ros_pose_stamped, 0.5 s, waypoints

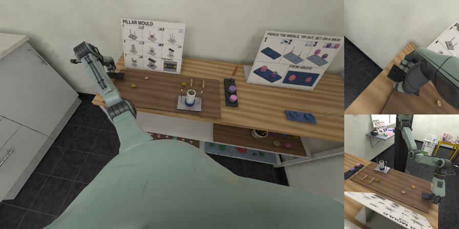R 822 274 57, -2 1 -100, 98 -20 -2, 44, tips 20 24 148, 31 87 150, 8 88 150, -13 52 68. Camera 97 -12 629, 51 -10 -86, -19 -98 0
pose: {position: {x: 0.8222, y: 0.2736, z: 0.0572}, orientation: {x: -0.774, y: -0.633, z: 0.003, w: 0.008}}
gripper: {position: 0.0442}
thumb: {thumb_x: 0.0195, thumb_y: 0.0242, thumb_z: 0.1484}
index: {index_x: 0.0311, index_y: 0.0874, index_z: 0.1495}
middle: {middle_x: 0.0080, middle_y: 0.0877, middle_z: 0.1496}
ring: {ring_x: -0.0134, ring_y: 0.0521, ring_z: 0.0676}

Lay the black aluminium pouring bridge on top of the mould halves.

pose: {position: {x: 0.8224, y: 0.2728, z: 0.0717}, orientation: {x: -0.775, y: -0.632, z: 0.006, w: 0.011}}
gripper: {position: 0.0304}
thumb: {thumb_x: 0.0217, thumb_y: 0.0500, thumb_z: 0.1424}
index: {index_x: 0.0298, index_y: 0.0749, index_z: 0.1468}
middle: {middle_x: 0.0074, middle_y: 0.0750, middle_z: 0.1463}
ring: {ring_x: -0.0134, ring_y: 0.0522, ring_z: 0.0676}
